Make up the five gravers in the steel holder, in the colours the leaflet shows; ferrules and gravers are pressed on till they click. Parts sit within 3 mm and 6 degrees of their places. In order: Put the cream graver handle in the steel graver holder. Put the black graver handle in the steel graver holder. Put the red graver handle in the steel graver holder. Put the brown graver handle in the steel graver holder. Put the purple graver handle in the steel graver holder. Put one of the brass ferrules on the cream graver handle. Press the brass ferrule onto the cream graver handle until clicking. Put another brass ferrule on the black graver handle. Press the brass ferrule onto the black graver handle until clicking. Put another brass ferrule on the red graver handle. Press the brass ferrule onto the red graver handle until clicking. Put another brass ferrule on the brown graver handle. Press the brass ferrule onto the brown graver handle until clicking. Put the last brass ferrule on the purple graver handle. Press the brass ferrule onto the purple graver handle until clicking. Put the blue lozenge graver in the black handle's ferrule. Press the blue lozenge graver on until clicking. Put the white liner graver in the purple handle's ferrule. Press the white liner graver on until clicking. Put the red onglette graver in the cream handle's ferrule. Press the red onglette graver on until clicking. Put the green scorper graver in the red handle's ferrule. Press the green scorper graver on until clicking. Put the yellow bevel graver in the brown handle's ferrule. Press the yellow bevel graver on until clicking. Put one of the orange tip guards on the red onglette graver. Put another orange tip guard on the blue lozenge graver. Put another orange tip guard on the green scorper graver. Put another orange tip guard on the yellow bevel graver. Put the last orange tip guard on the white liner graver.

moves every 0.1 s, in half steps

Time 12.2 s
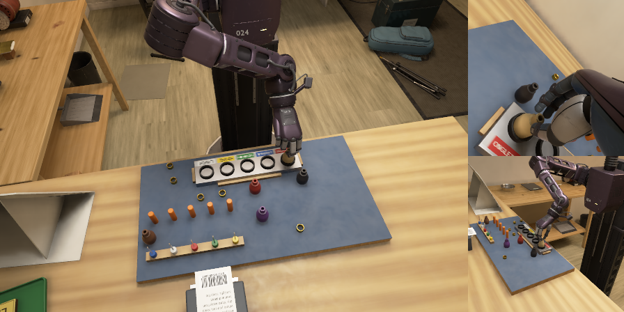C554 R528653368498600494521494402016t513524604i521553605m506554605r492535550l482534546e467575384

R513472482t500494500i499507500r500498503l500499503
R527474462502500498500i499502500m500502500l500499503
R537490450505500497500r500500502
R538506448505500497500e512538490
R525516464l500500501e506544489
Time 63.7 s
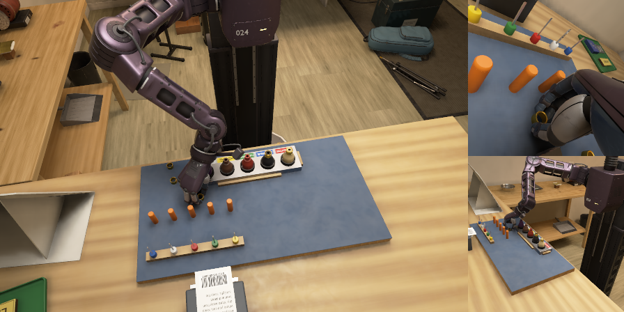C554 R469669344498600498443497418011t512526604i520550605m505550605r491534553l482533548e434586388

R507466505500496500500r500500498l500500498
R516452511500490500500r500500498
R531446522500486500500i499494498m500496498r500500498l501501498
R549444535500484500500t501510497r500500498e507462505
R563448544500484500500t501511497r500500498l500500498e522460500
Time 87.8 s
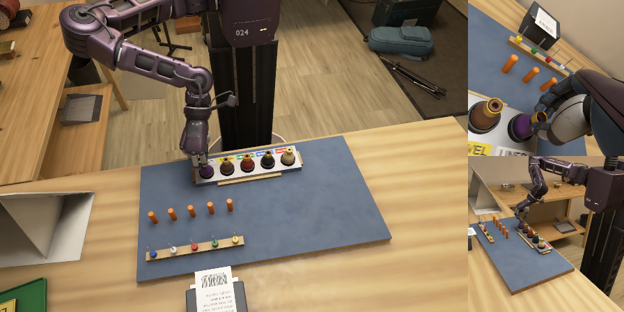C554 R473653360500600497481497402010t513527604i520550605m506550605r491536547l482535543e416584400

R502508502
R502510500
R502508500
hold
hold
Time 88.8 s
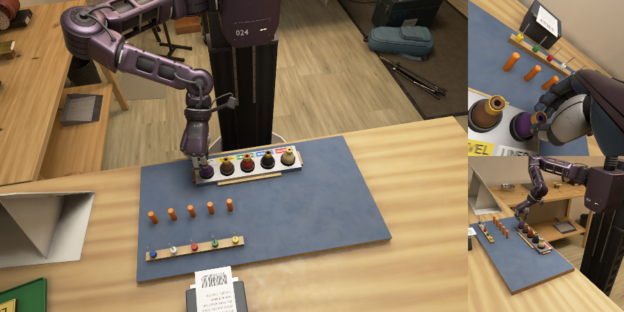C554 R473654360500600497481497402014t513525605i521551606m506552605r491536547l482535543e416585400

R500484502
R499478504m500502500
R501484504t500501500i500502500r500499503l500499503
Rt500501500
R502498500r500498506l501498505
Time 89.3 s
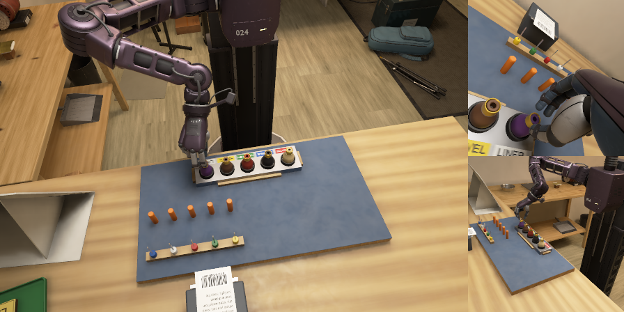C554 R472651361500600497481497402017t513524605i520554606m506554605r491535549l481534545e415584401

Rr500500503l500499503
Rt500506500i499494500m500496501r500499505l501499504
hold
R504498503t500506500i500493500m500495500
Rt500502499i500498499m500498499
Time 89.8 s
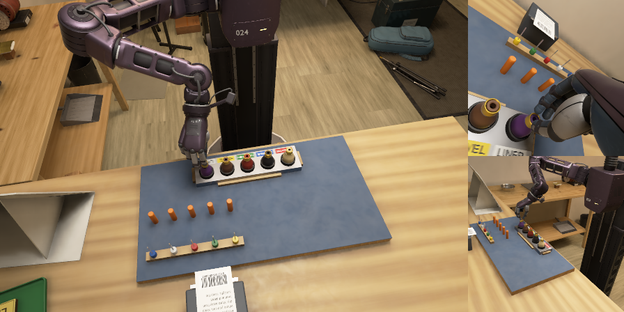C554 R472651361500600497481497402006t513530605i520548606m506549605r491534555l482533550e415584401

R504500501t500502499i500498499m500498499
R502502500i500498500
R502504502
R502506502i500499500r500500499l500500499
R502508502e502498498
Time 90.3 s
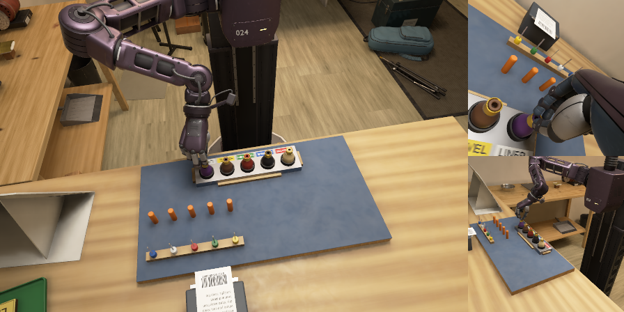C554 R473652361500600497481497402003t513531604i520546605m506548605r491534555l482533549e415584401

R502514502
R502522502502500500500
R500526502
R499530504
R499530504
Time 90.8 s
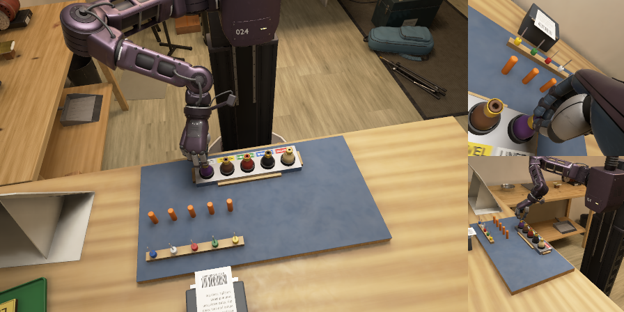C554 R473653360500600495482495402002t513531604i520545604m506547604r491534554l482533549e416584400

hold
hold
R499514504t500499500i500503501m500502501
R499500504t500494501i501508502m500507502
R499492504t500488501i501514501m500512501r500500501l500500501
R500488502t500487501i501515501m500512501
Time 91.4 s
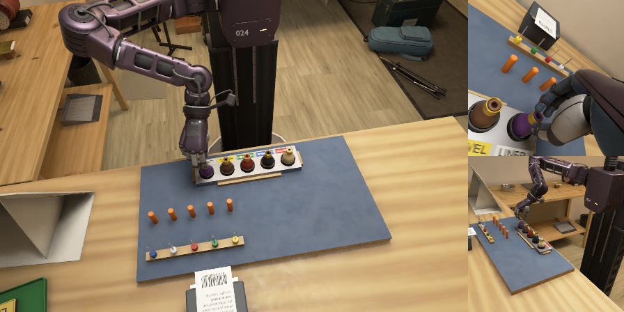C554 R472652361500600498481498402019t513524605i520554606m506556605r491534555l482533549e415584401

R500480500t500491500i500511499m500508500
R499472492i499505500
R489470474
R476472451e487484514
R464478430e492488511
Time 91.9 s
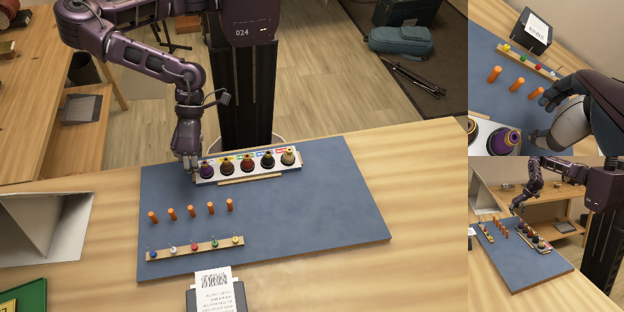C554 R469645353500600498482498402032t513517604i519562606m506561605r491534555l482533550e414581403

R456484415e497492506
R454492408
R454496406
R454502406
R454506406
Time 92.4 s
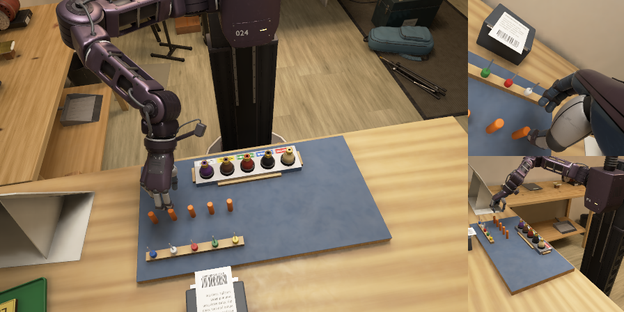C554 R456644329500600499482499402032t513517604i519562606m506561605r491534555l482533550e415581401

R453512410
R455518413e536518468
R461524424
R469526437
R481528460
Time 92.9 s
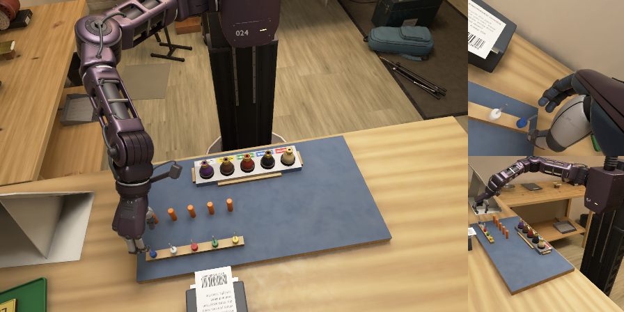C554 R445650308500600499482499402032t513517604i519562606m506561605r491534555l482533550e424587394

R491524480
R497516495
hold
hold
hold
hold
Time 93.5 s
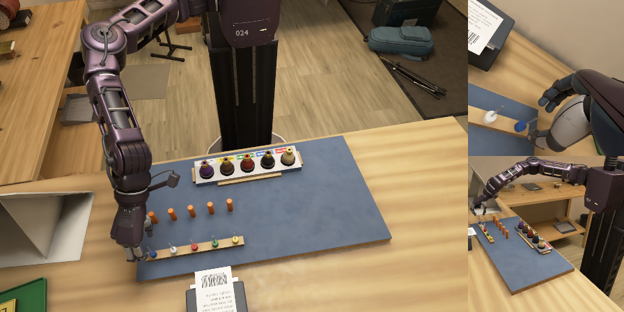C554 R444652307500600498482498402032t513517604i519562606m506561605r491534555l482533550e426590392

R502520498t500505500i500494500m500495500
R501540496
R501550496t500505500i500493500m500495500
R500548500t500504500i500493500m500495500
R502536502t500504500i500494500m500495500
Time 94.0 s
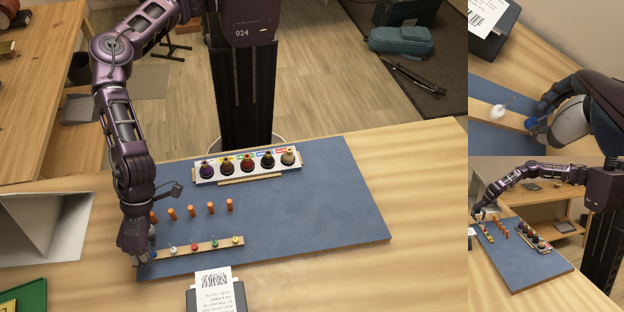C554 R444662306500600498481498402019t513523604i520554606m506555605r491534555l482533550e429595390

R501524504t500504500i500493499m500495500
R502510502t500504500i500493499m500495500
Rt500504500i500494500m500495500
Rt500499500i500500499m500495500
Ri500501500m500494500
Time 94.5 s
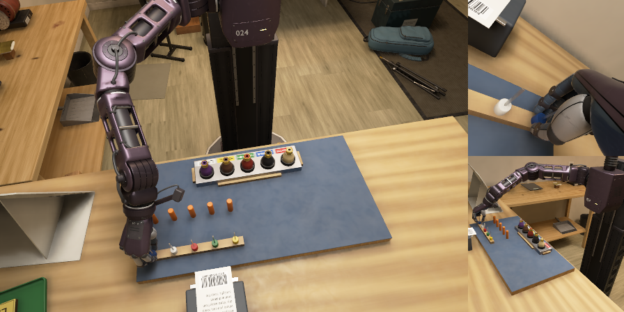C554 R444665306500600498482498402010t512525605i520548606m506548606r491534555l482533550e429597390

Rt500505499i499496499m500498499
R502496502t501511498i499493499m499498498r500500498l501500498
R503486505t501508498i499495499m499499498e498488500
R503470505t501508498i499495498m500498498r500500498e495478503
R505450507m500497499r500500498l500500498e488468508
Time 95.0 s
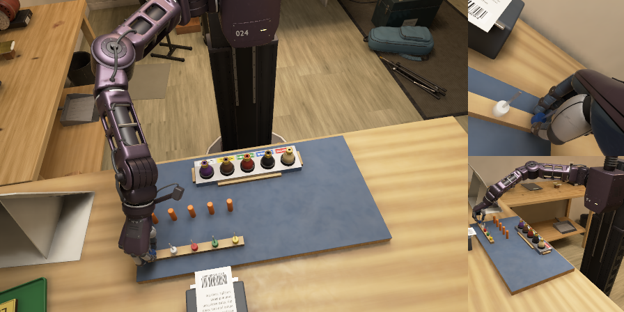C554 R444663306500600498481498402008t512527605i520548606m505548605r491534553l482533548e429595390

R514436513i499494498r500500498
R540438536t501508498r500500498l500500498
R565448556r500500498
R579460569t501509498l501501498
R584468574t501510497i499493498m500497498r500501498e492468511
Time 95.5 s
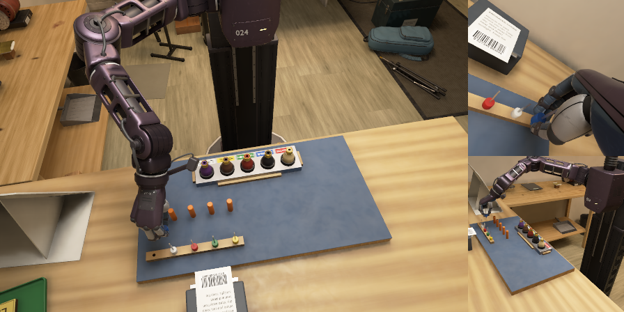C554 R456649316499600497481497402008t512526605i520547606m505547605r492534550l482533546e424585394

R586474574m500496498e501468506
R586478574r500501498l500501499e510472500
R586482574i498493497e517478495
R588484577e524480490
R586486576e533482486
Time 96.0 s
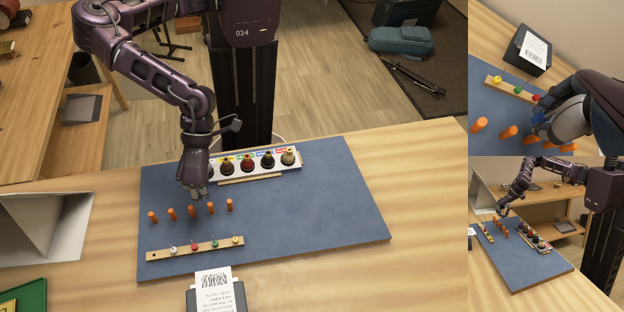C554 R478643335499600497481497402007t512527605i521546606m506547605r492535548l482535544e427578394

R586488574t502510497r500501499l500500499e542480483
R588490575e556470482
R588492577e574446485
R588496577e588444487
R586498574e597444493
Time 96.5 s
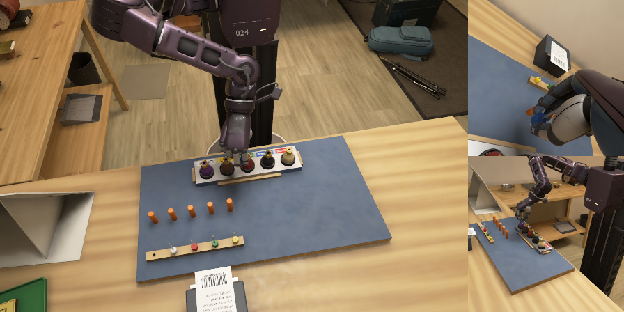C554 R500641354500600497481497402008t512527604i521546606m506547605r492536547l482535543e444568389

R573504566e595450501
R561510556e583466503
R542516538e555492498
R524516523e539498499
R510512510t503510497e520496500
